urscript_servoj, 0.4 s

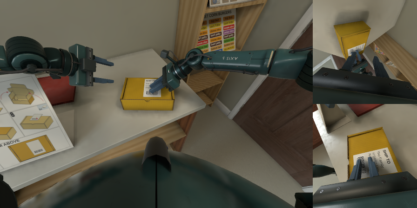R joints 89 29 -107 83 -45 38 -61, 517 16 89, 2 75 -66, 100 -2 1, 20. L joints 114 68 -118 124 -100 30 -41, 483 167 195, 56 -55 -62, 74 -1 68, 50. Torso joints 409. Base. Head 0 50. Camera 105 0 472, 64 0 -77, 0 -100 0
servoj([1.5611, 0.5006, -1.8679, 1.4523, -0.7914, 0.6664, -1.0696]) # right
rq_move(209) # right
servoj([1.9924, 1.1787, -2.0523, 2.1644, -1.7466, 0.5314, -0.7108]) # left
rq_move(139) # left
set_torso([0.409])
set_base([0.000, 0.000, 0.0000])
set_head([-0.0002, 0.8739])

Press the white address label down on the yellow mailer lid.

servoj([1.5536, 0.4930, -1.8741, 1.4411, -0.7922, 0.6739, -1.0698]) # right
servoj([1.9895, 1.1753, -2.0511, 2.1552, -1.7379, 0.5309, -0.7209]) # left
set_base([0.000, 0.000, 0.0001])
set_head([-0.0016, 0.8724])
